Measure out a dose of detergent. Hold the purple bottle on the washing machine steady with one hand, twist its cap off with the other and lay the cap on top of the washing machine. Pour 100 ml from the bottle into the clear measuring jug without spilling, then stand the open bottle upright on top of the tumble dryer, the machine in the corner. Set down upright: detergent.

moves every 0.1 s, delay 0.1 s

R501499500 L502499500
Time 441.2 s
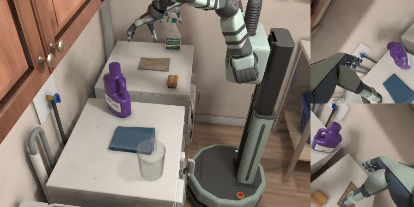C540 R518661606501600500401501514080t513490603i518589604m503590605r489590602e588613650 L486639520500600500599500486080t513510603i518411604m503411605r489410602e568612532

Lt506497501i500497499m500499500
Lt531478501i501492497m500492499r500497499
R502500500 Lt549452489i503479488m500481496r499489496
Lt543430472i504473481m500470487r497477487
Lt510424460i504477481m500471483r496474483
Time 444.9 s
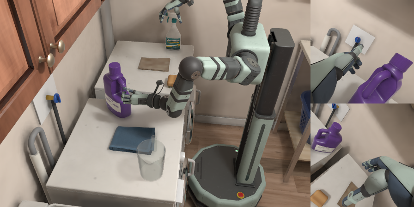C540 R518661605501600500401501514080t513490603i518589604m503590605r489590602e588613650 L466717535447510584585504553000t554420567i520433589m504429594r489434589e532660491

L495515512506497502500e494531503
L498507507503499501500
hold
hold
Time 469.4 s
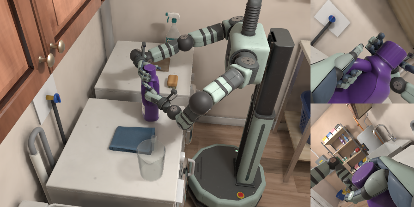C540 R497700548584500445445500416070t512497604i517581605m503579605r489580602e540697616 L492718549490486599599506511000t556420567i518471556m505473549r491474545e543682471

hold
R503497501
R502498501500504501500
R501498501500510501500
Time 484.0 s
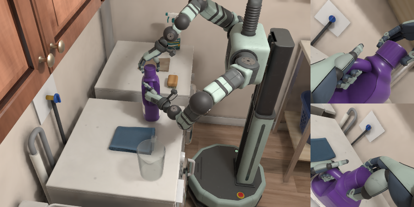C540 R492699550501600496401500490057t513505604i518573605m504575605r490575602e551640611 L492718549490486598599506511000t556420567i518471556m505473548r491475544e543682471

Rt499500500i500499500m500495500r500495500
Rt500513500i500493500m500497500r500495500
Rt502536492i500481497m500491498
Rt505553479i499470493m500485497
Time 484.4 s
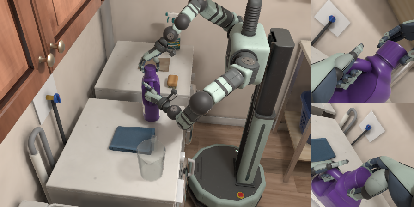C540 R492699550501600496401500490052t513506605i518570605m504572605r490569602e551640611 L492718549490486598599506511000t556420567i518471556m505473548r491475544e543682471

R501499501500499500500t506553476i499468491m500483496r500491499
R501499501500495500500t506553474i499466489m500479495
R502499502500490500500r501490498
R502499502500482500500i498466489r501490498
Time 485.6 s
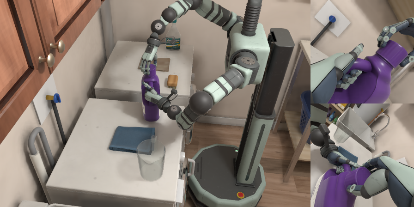C540 R493698551504600499455501411046t517511605i518568605m503571605r489567602e547643627 L492718549490485598599506511000t556420567i518471556m505473548r491475544e543683471

R502500502500459500500
R502500502500465500500t500553474
R502500502500473500500
R502500502500481500500
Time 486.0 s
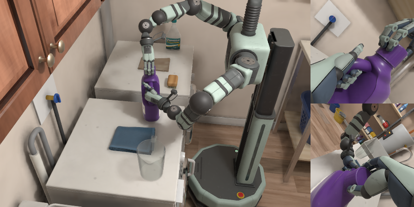C540 R493698552504600501511500401047t516510605i518568605m503571605r489567602e546647617 L492718549490485598599506511000t556420567i518471556m505473548r491475544e543683471

R502500501500488500500
R502498501500494500500
R502495500
R502493500
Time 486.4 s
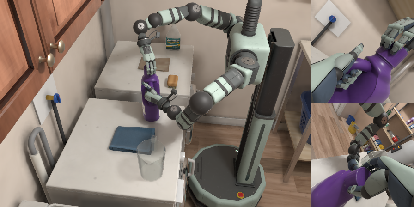C540 R493698552504600501532500405047t514510605i518568605m503571605r489567602e545651611 L492717549490485598599505511000t556420567i518471556m505473548r491475544e543683471

R502492500t500553474r502490498
R502494500
R502497501
hold
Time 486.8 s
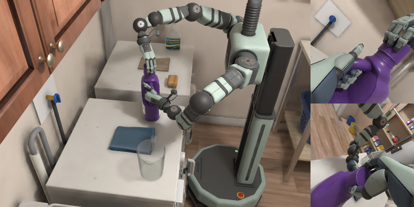C540 R493696552504600501532500405047t511510604i518567605m503571605r489568602e546650610 L492717549490485598599505511000t556420567i518471556m505473548r491475544e543682471

Rt505554474i499469490m501480495r502490498
R502498500
R502494500
R502488500
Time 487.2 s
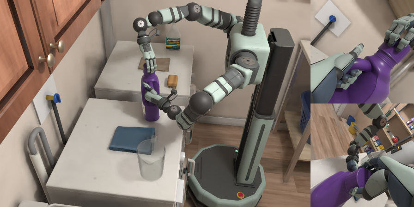C540 R493695552504600501532500405046t508509604i521565605m505572605r490569602e546650610 L492717549490485598599505511000t556420567i518471556m505473549r491475544e543682471

R504479500500502501500t509554474i495471490r500490499
R507473500500504500500
R517479501499510500500t512554474e507480512
R527489502500515500500e507475532
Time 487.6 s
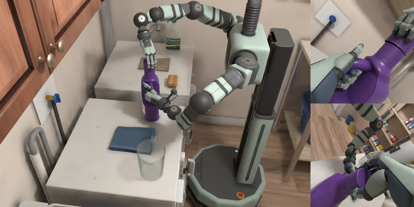C540 R494688552504600502530500405046t506509604i520565605m505572605r490570602e547647609 L492717549490485598599505511000t556420567i518471556m505473548r491475544e543682471

R536495503501518500500
R541499503500521500500
R543503502500524500500t511554474r501490498
R541513502500526500500
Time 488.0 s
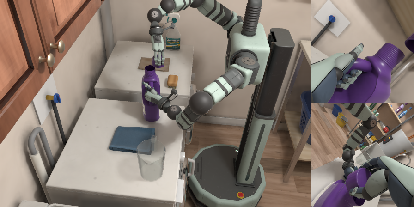C540 R507685552504600500504500400047t509509604i519566605m504571605r490569602e550638628 L492718549490486598599506511000t556420567i518471556m505473548r491475544e543682471

R537524501500526501500
R527536500500524501500
R517546500500522500500e490519507
R508552500500520499500e487523500
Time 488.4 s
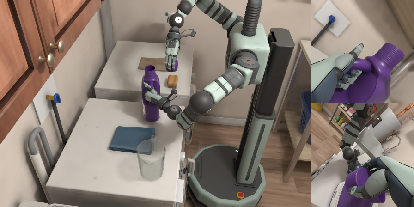C540 R521695553503600499468500405047t513509604i519566605m504570605r490567602e550641641 L492718549490486598599506511000t556420567i518471556m505473548r491475544e543683471

R504553500500518500500e486524496
R503553501500516500500
R503553501499514500500
R502553500499511501500
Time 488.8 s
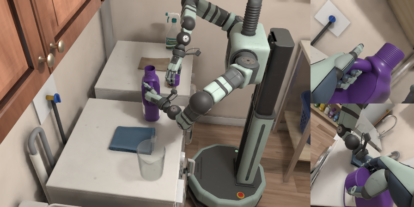C540 R523717553504600499444501417047t513509604i519566605m504570605r490567602e544650640 L492718549490486598599506511000t556420567i518471556m505473548r491475544e543682471

R502553500500508501500e488533490
R502552501500505500500e489537491
R501552501e492536496
R501550501e494536496
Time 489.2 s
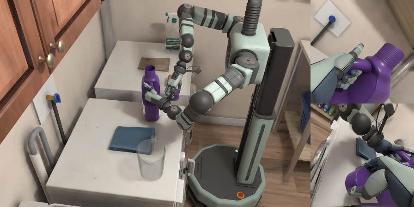C540 R524739552503600498434501425047t513509604i519566605m504570605r490567602e540664636 L492718549490486598599506511000t556420567i518471556m505473548r491475544e543682471

R501545501e496533497
R501533501e497524497
R501520501e498514498
R501510501e500508500
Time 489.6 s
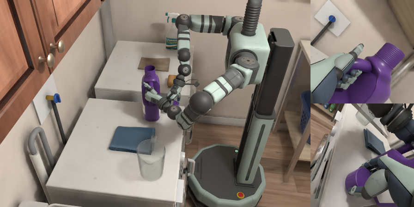C540 R524758553504600498433501425047t513509604i519566605m504570605r490567602e538676634 L492718549490486598599506511000t556420567i518471556m505473548r491475544e543682471

R502505500t505543486i498477494m500487497r501494500e499506500
R501502501t501513499i499493500m500496500r500498500e500504501
R501501501t499500500i500501500m500501500r500501500
Rt499500500
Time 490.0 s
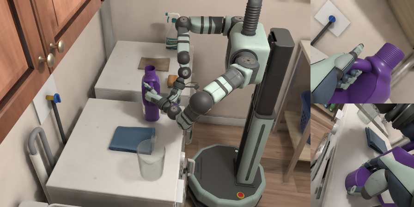C540 R524761552503600497433500425048t514508604i518567605m503570605r490567602e538679634 L492718549490486598599506511000t556420567i518471556m505473548r491475544e543682471

R501501501501500500500t499500500m500501500r500502500
R501500501i500501500m500501500
Rt500499499i500503500m500504500r500504500
Rt500497499i500507500m500507500r500507500
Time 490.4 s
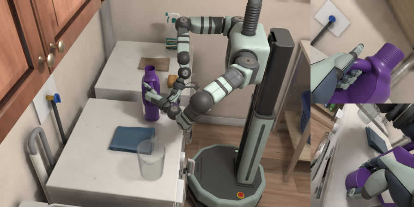C540 R524762552503600498433500425052t513505604i519568605m503572605r489569602e538679634 L492718549490486598599506511000t556420567i518471556m505473548r491475544e543682471

Rt500494499i499509500m500509500r500510500
Rt500493500i499510500m500510500r500511500
Rt500493501i499510500m500511500r500511500
Rt500493501i500510499r500510500
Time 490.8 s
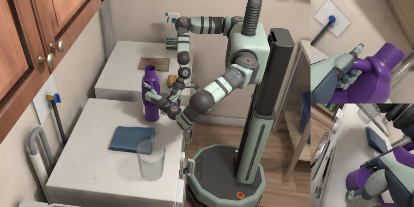C540 R524762553503600498433500425066t513500604i518578605m503582605r489579602e538679634 L492718549490486598599506511000t556420567i518471556m505473548r491475544e543682471

Ri500506500
Ri500502500r500502500
Ri500498501r500499500
Rr500498500
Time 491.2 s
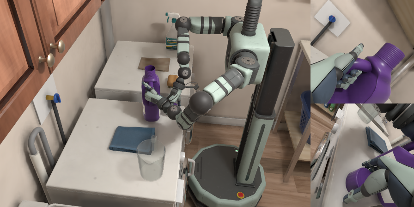C540 R524761553503600498433500425080t513493604i518587605m503589605r489588602e538679634 L492718549490486598599506511000t556420567i518471556m505473548r491475544e543682471

Ri500498500m500499500r500498500
Rm500498500r500498500
Rm500497500
Rm500497500
Rm500497500
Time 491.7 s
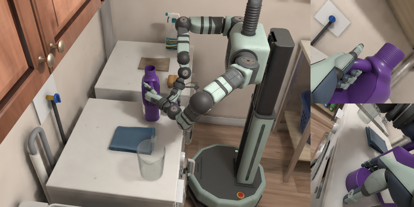C540 R524761553503600498433500425079t513493604i518584605m503586605r489585602e538679634 L492718549490486598599506511000t556420567i518471556m505473548r491475544e543682471

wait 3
R501498501
R501492501
R502484501
R502473501499501499500
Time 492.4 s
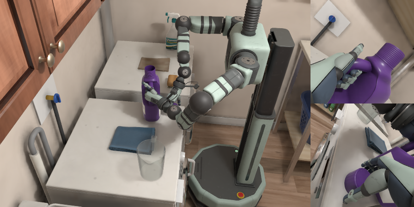C540 R524759553503600498433500425078t513493604i518584605m503585605r489585602e538678634 L492718549490486598599506511000t556420567i518471556m505473548r491475544e543682471

R503466502497501498500
R504468506493502494500e504490522
R506476509489502490500
R507484511486503488500
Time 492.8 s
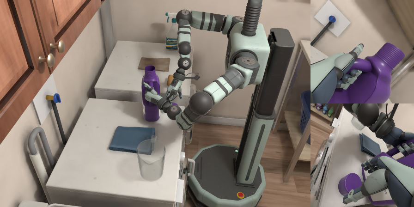C540 R525747554509599491432499427078t513493604i518584605m503585605r489585602e539671639 L492718549490485598599506511000t556420567i518471556m505473548r491475544e543682471

R507490511486503488500
R507494510486503487500
R507495510486502488500
R507495510486502488500
